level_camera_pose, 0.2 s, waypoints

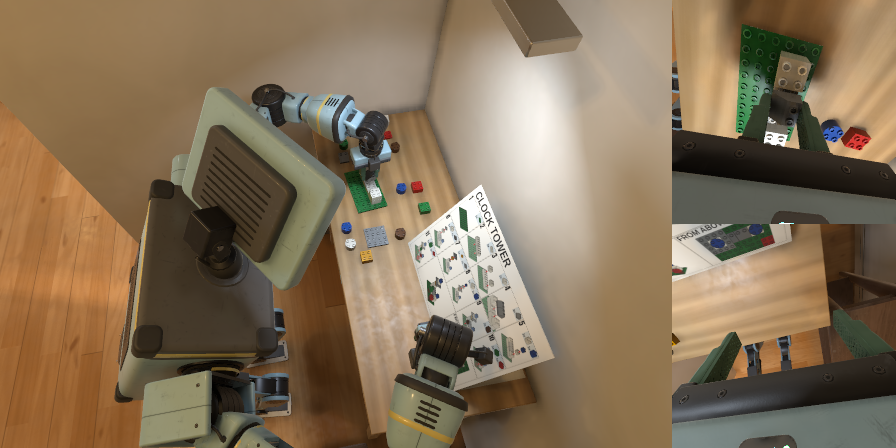R 164 912 176, 0 100 0, 13 0 -99, 110. L 75 1057 780, 1 100 0, 96 -1 28, 31. Base. Camera 1116, -2 87 50, 100 3 0
R541728294500600500513500401110 L519764445501600500596499528031 B500500500

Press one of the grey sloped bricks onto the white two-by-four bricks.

L519766445501600500596499527000
